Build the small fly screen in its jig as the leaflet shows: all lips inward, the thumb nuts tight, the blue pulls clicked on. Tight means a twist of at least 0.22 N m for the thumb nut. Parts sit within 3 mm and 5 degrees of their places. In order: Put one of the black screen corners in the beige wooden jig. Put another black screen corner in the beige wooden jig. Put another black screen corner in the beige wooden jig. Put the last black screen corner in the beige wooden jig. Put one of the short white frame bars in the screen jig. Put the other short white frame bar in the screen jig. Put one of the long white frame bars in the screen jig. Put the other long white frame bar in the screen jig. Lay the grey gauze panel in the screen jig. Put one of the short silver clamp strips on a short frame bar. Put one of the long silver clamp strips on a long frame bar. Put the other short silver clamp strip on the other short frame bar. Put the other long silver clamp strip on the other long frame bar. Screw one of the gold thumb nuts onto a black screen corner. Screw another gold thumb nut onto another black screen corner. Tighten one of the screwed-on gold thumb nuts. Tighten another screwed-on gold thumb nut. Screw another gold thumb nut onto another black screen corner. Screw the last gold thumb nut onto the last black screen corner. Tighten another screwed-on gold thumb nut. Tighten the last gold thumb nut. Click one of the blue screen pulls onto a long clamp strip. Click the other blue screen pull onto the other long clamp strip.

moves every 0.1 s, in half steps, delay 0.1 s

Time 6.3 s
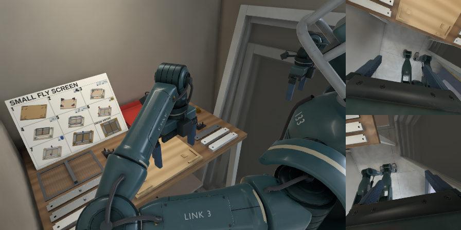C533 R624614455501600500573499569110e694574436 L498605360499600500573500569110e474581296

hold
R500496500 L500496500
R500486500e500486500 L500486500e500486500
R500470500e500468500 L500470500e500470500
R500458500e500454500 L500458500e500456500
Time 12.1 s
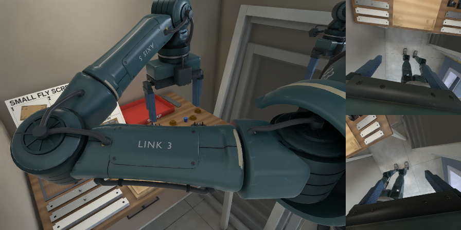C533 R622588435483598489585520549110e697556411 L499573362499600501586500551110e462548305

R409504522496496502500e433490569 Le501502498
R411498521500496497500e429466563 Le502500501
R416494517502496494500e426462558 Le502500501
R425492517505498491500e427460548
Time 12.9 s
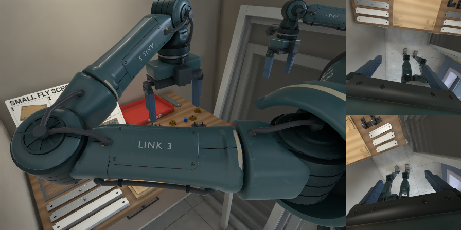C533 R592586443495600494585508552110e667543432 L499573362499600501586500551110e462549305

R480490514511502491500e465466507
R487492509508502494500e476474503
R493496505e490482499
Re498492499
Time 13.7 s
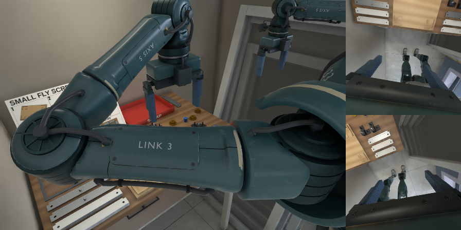C533 R588584445500600500586501551110e662536433 L499573362499600501586500551110e462549305

R499500502 B521498511
B534498517
B546498522
B555497527
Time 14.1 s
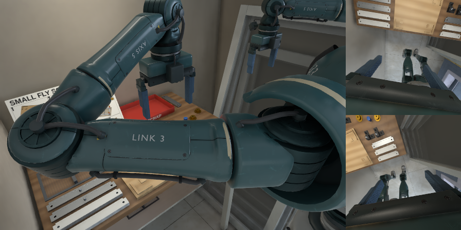C533 R577584456499600500584501555110e651536447 L491573369499600501584500555110e457549310

B562497531
B566497533
B567497533
R499500501501500499500 B566497533
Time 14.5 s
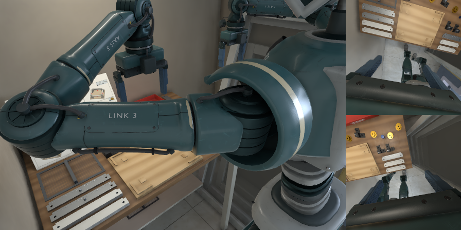C533 R551584477500600499578501562110e626536475 L474573383499600501578500562110e445549321

B562497531
B555497528
R500500497 B546498524
B536498518
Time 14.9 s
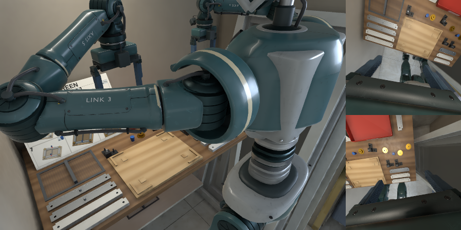C533 R527584494500600500573500569110e602536498 L458573394499600500573500569110e434549330

B524499512
B511499506
hold
hold
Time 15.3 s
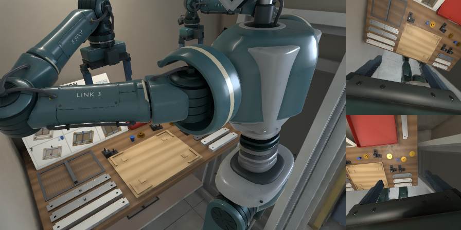C533 R520584498500600500571500570110e595536504 L453573396500600500571500570110e431549332

hold
hold
hold
hold
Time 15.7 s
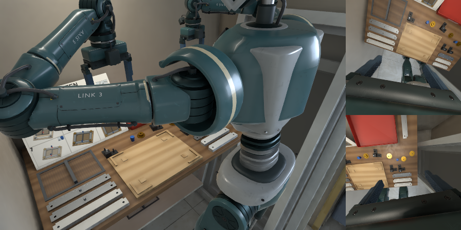C533 R520584498500600500571500570110e595536504 L453573396499600500571500570110e431549332

hold
R502530489500520500460 L489528512500468500460e502494496
R505566479500544500460 L478560525500434500460e501502494
R509600467500566500460 L471586535500408500460e498520504
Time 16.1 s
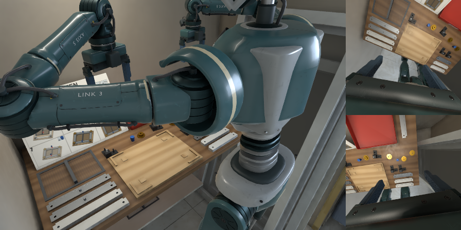C533 R521590496500600500581500559099e595538504 L451579398499600500554500584097e431548331

R510616461500580500460 L466598541500394500460e495528511
R510628456500588500465 L464604543501386502466
R510630456500590500500 L462604544501384502500
R510628456500590500500 L465604544501386502500
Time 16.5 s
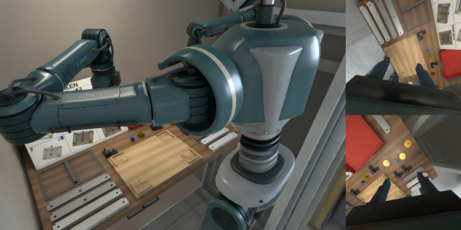C533 R523616487501600501600499503063e594547505 L444599407499600500478500597061e431555335

R510628456500590500500 L463604545501386502500
R510628456500590500500e474558501 L463604545503384500500
R510622456498586501500e474560498 L463604545503384500500
R509602464498572501500e480554497 L464604543501384502500
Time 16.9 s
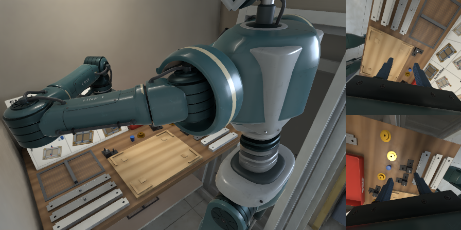C533 R525643478501600501582500443055e588559506 L436621416499600500413499549054e430564342

R507576475500554500500 L465604544501384502500
R504540488500530500500 L465604544501384502500
L465602544503388500500
R500500500 L470588538503404500500
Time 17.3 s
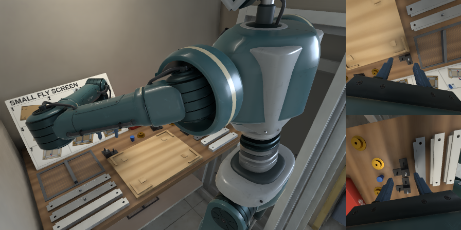C533 R526653475501600500566500424055e586566505 L429643425499600500405499469054e432574352

L478568531501424502500
L485538518500456500500
hold
L498500501501498502500
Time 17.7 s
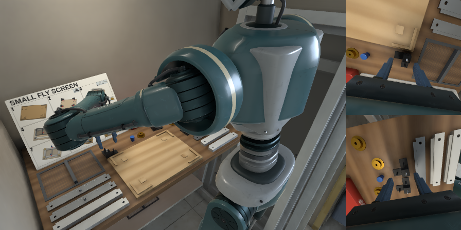C533 R526653475501600500566500425055e586566505 L425652429500600500422500438054e434579358

L500500500501500502500
L500500500
L500504500
L499520498
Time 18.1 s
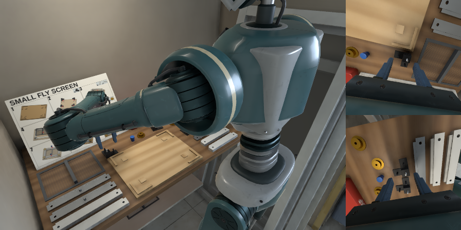C533 R526653475501600500566500425055e586566505 L425652429499600500422499438054e434580357

L496540498502500499500
L496552498
L497550500
L500534500
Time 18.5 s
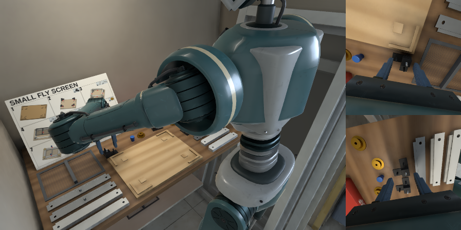C533 R526653475501600500566500425055e586566505 L425661429500600501422500438054e436584358

L501516502
L500506500
hold
hold
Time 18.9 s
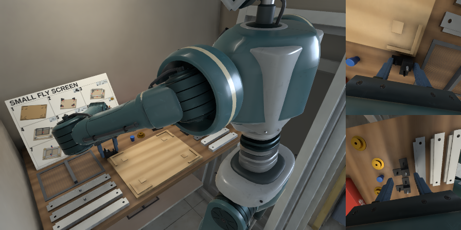C533 R526653475501600500566500425055e586566505 L425664429500600501422500438054e437585359

L500500500500500500478
hold
hold
hold
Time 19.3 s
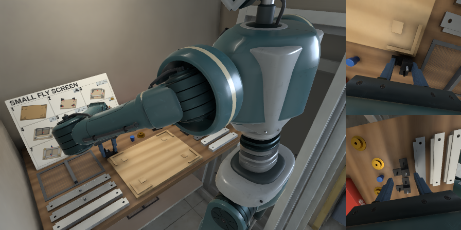C533 R526653475501600500566500425055e586566505 L425664429500600501422500438042e437585359

hold
hold
L500470500
L502438499500502500500
L505416497500516500500
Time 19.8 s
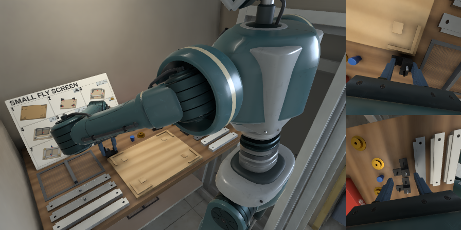C533 R526653475501600500566500425055e586566505 L425656429499600501421500439042e435582357

L510420490498536501500
L517444483498568501500
L522472475497594500500
L526492472499608498500
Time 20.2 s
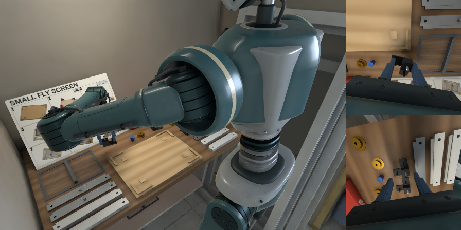C533 R526653475501600500566500425055e586566505 L428646425499600500402499478042e433576353

L525498473499610498500
L528502473500610500500
L526504474500606500500
L523504477500592500500
